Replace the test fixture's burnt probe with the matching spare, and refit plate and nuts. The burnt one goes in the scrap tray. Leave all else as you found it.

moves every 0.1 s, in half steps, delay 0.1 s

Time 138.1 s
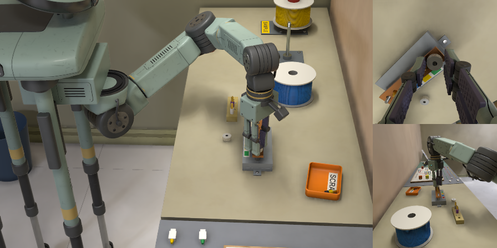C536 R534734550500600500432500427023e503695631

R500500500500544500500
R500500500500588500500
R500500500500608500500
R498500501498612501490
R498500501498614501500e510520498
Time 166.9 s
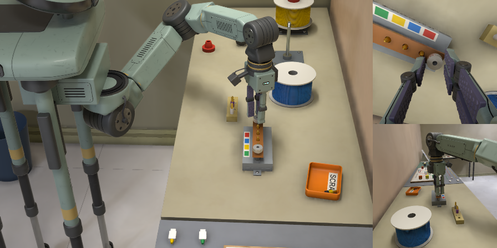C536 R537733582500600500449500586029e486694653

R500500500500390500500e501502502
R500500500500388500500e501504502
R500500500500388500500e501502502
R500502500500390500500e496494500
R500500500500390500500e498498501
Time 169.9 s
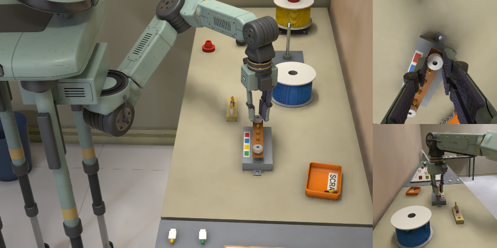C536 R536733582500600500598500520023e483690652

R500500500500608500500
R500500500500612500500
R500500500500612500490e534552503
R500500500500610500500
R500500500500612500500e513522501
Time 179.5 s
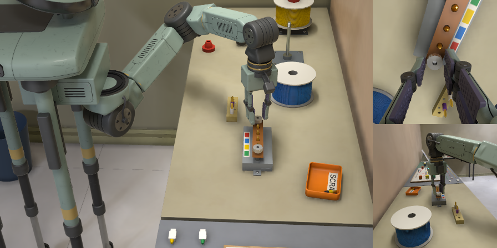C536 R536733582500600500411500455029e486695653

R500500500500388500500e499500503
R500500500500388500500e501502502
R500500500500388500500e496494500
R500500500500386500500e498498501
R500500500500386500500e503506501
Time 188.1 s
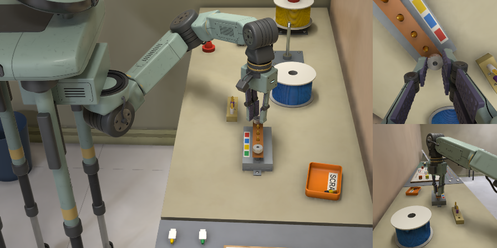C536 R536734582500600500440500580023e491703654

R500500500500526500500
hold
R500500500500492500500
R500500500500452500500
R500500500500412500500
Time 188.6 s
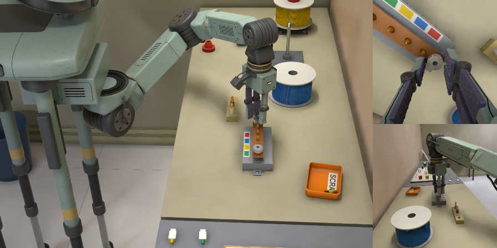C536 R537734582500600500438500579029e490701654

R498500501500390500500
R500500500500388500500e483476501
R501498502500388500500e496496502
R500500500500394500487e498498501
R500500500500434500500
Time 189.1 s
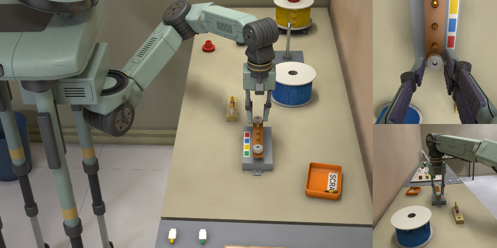C536 R536734582500600500400500491029e486695653

R500500500500484500500
R500500500500542500500
R500500500500588500500
R500500500500610500500
R500500500500614500490e523542503
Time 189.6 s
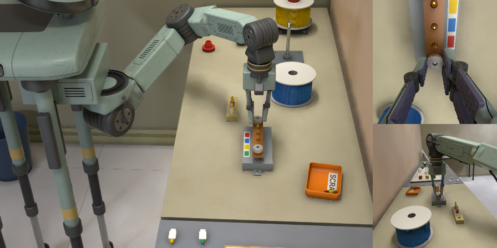C536 R537734582500600500405500531022e490701654

R500500500500614500500e511520500
R500500500500606500510e503506501
R500500500500568500507
R500500500
Re496496502
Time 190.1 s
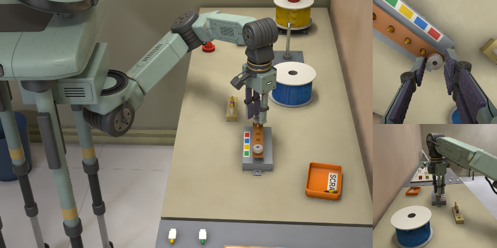C536 R537734582500600500449500586029e492704654

R500500500500492500500
R500500500500454500500
R500500500500412500500
R500498500500390500500
R500498500498386501500e476466499
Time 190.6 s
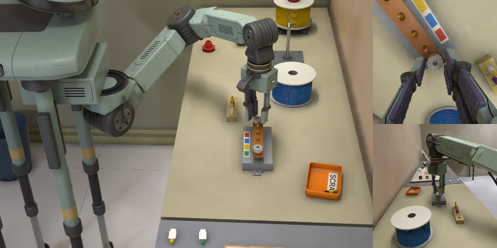C536 R537734582500600501413500549029e488697654

R500500500498386501500e485480500
R501500502500396500487e498500501
R500500500500436500500e505508502
R500500500500480500500
R500500500500518500500
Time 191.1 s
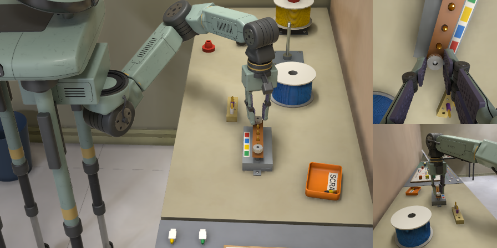C536 R537734582500600500402500481023e487696654

R500500500500540500500
R500500500500548500500
R500500500500550500500
R500500500500552500490
R500500500500552500500
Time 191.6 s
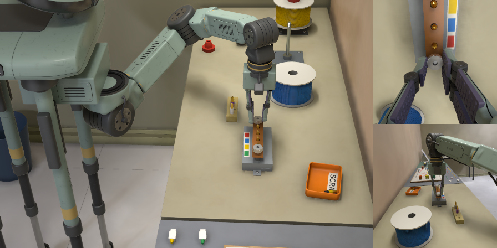C536 R537734582500600500402500520022e490701654

R500500500500552500500
R500500500500552500500e503506501
R500500500500554500500e494492500
R500500500500552500500
R500500500500552500500
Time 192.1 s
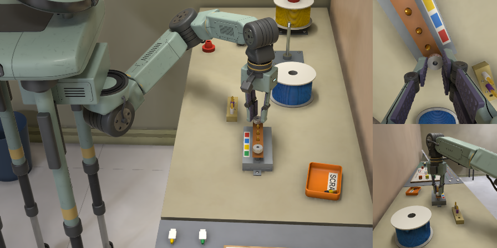C536 R537734582500600500420500560022e491703654

R500500500500552500500e504508500
R500500500500536500500
hold
hold
R501500502500520500500
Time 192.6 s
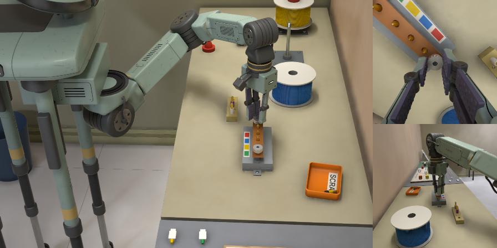C536 R536734582500600500436500577022e491704654

R501500502500532500500
R501500502502526499500
hold
hold
R501500502500504500510
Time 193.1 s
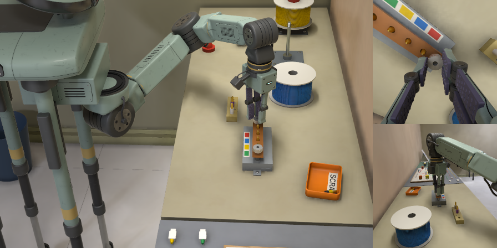C536 R536734582500600500448500585022e492705654

R501500502500504500507
hold
hold
R499496498
R499478498
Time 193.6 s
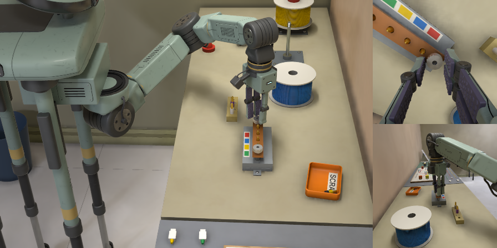C536 R537733582500600500449500586029e493705654

R497456499500500500540
R487432495500500500540
R475420487500500500540
R457422479500500500540e485448480
R446438475500500500540
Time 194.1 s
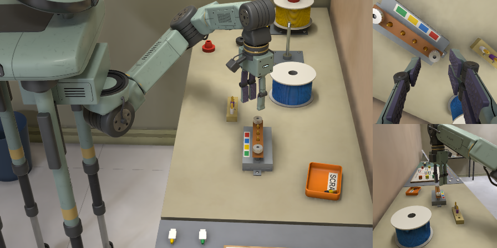C536 R531716579500600500449500586052e491696649

R451454477500500500540
R464466480500500500540
R480482489500500500540
R494494496501500502540
R500500500501500502533
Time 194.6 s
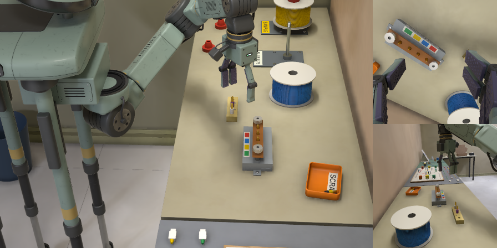C536 R523709575500600500449500586096e489690647

hold
hold
hold
hold
hold
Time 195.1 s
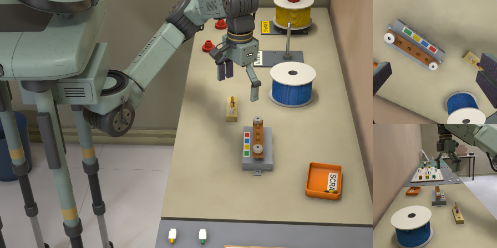C536 R523709575500600500449500586120e489690647

hold
hold
hold
hold
hold
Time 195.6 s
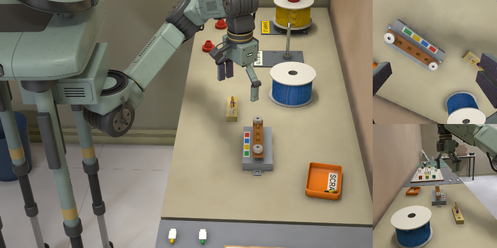C536 R523709575500600500449500586120e489690647

hold
hold
hold
hold
hold
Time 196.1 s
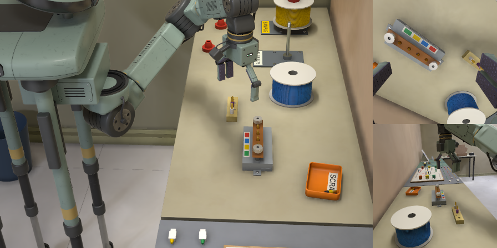C536 R523709575500600500449500586120e489690647

done
